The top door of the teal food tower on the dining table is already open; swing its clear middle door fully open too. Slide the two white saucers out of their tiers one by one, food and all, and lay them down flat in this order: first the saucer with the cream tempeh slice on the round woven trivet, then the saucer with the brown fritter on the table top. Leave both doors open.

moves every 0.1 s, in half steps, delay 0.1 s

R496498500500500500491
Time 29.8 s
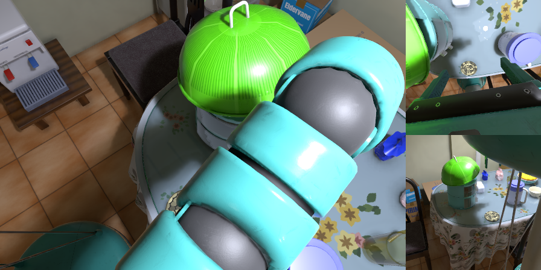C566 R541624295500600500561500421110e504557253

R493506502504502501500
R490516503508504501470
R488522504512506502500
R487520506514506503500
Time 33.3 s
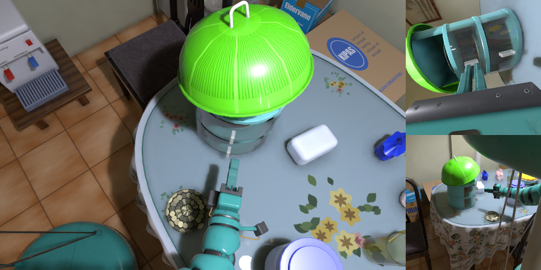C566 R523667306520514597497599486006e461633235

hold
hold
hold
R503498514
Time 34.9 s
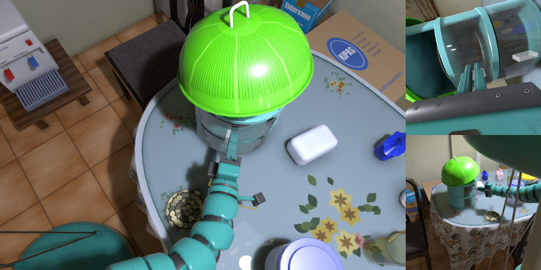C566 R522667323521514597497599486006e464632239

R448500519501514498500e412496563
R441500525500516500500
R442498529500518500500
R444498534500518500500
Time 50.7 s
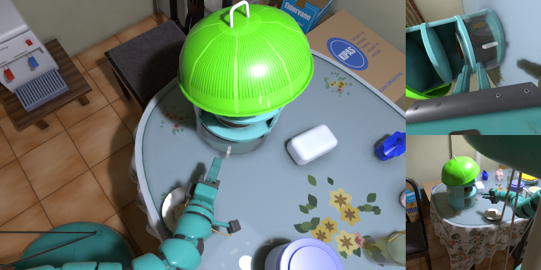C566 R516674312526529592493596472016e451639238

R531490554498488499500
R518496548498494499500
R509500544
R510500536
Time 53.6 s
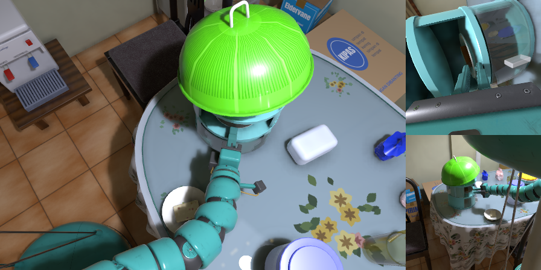C566 R524674329518529594495596471015e469633241

R500496522
R503498525
R504498519
R499498513500498500484
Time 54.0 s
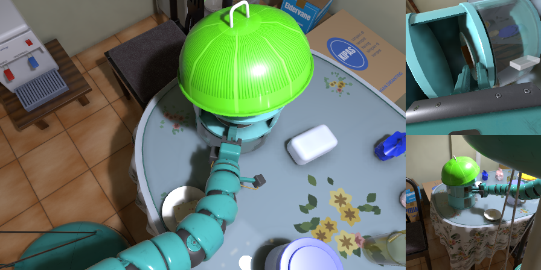C566 R524674334519529594495596471016e472631243

R500498506
hold
hold
hold
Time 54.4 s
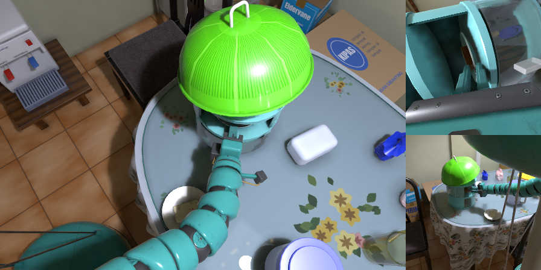C566 R524674335518529594495596471003e475630243

hold
hold
R496494499
R495490496
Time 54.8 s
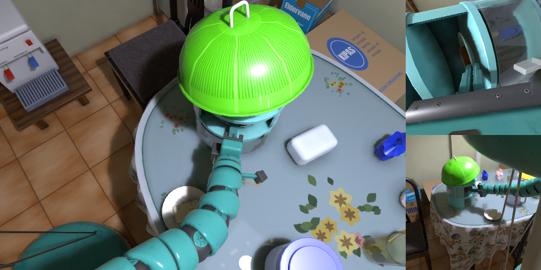C566 R525674335518529594495596471003e475630243

R493488489
R494490483
R492494482
R493494485
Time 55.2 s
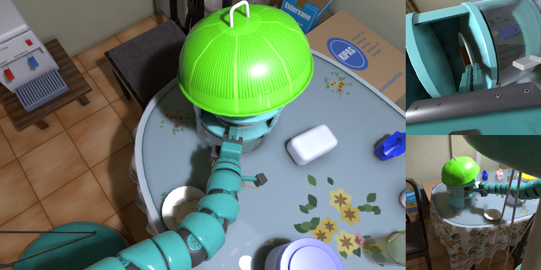C566 R524673333517530594495596471003e471631243

R497494490
hold
hold
R493498489502502501500
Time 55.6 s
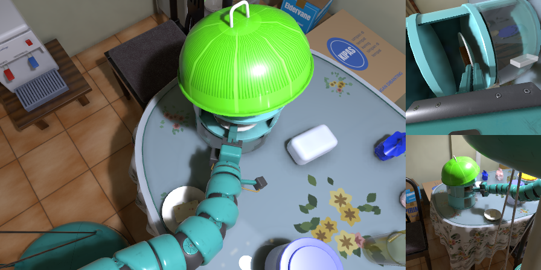C566 R524672331518529594495596471003e469632242

R490498475502506501500
R484496458501508498500
R482496446501510498500
R478500438502510501500
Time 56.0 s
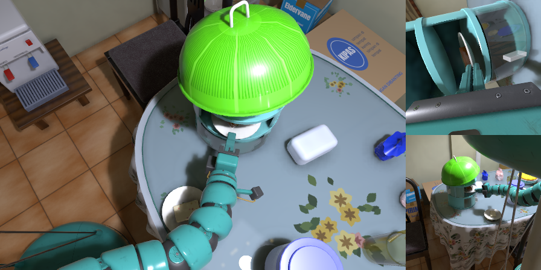C566 R521672322523530593493595471003e457636242

R479500436502512501500
R479498436503516499500e433510496
R477498436503518499500
R477498431500520500500
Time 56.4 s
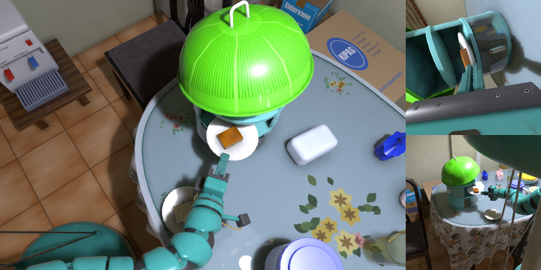C566 R517672310531529590490596472003e446638240

R479502430500520500500
R491512433501522498500
R509524437501524498500
R535538453500524500500
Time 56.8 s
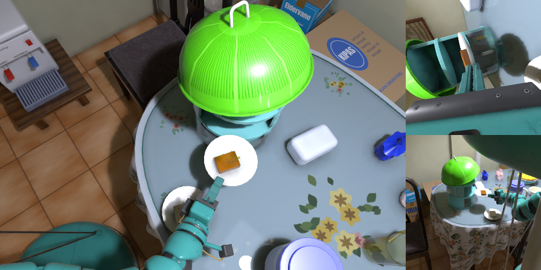C566 R515675293547530583485596474003e431641238

R555546474500520500500
R562550489500516500500
R560550495497514501500
R556548498495512502500
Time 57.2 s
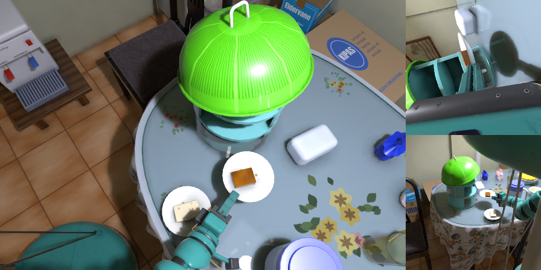C566 R528687289557530577482595476003e441644234

R549546499494510504500
R543544499492508505500
R532544499490506509500
R524536498490504509500
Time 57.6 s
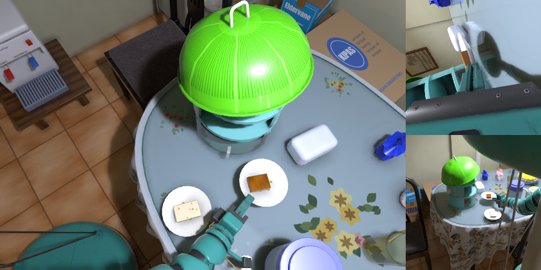C566 R537696289560535572477594473003e450645232

R517530500492502505500
R507522503
R501518498497500501500
R496508499
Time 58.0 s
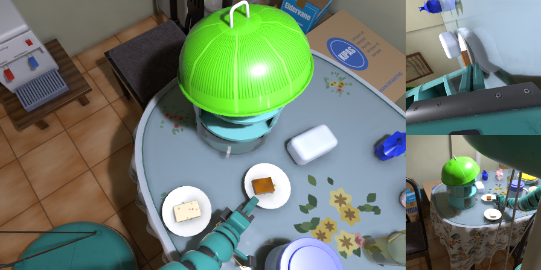C566 R540703289560541569473591469003e459644229

R500500500500500500511
R502498505
R504498506500500500524
R500498506
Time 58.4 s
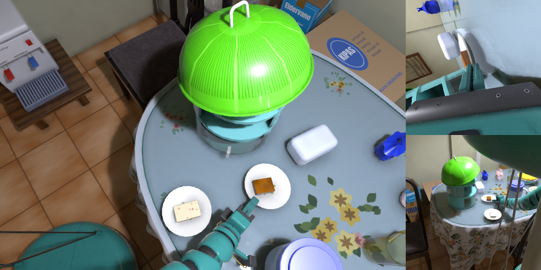C566 R541704290560541569473591469003e461644229

hold
R497496501
hold
hold
hold
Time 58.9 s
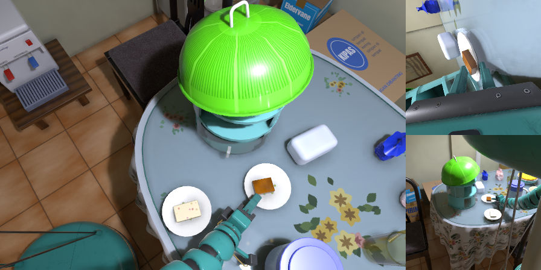C566 R541704290560541569473591469027e462643229

R488496491
R481490482501500498510
R479472481
R484450481499500497525e448490530
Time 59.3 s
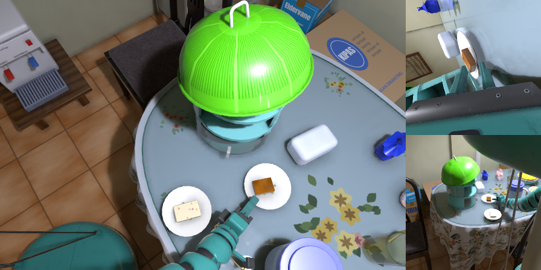C566 R539701287560541569473591469032e455644230

R482432485e450476541
R489418485500502500512e458468542
R492414488e467466537
R491418490501500498506e476466529
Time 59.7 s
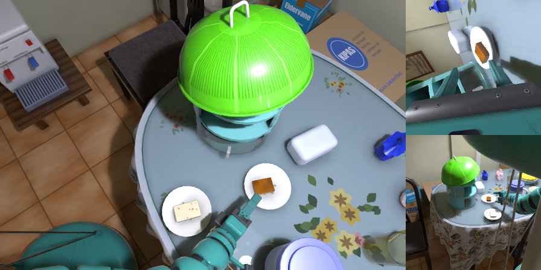C566 R536687285559542569472591468064e447640237

R490436492503500499500
R493454495
R497474497
hold
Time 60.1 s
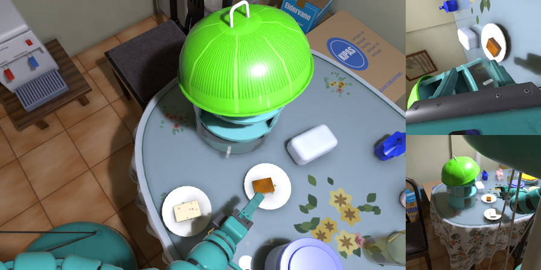C566 R534675283560541569473591469070e443634242

hold
hold
hold
hold
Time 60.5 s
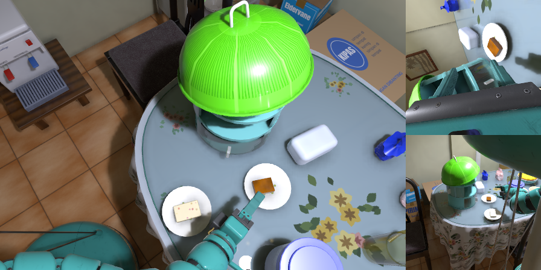C566 R535675283560541569473591469070e442633242

hold
hold
hold
hold
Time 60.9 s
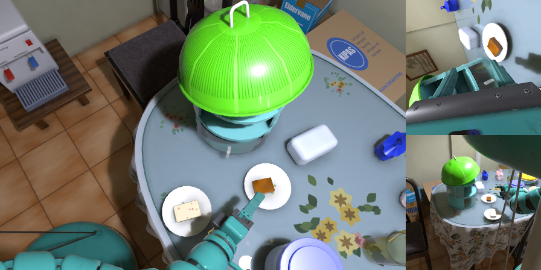C566 R535675283560541569473591469070e442633242

done
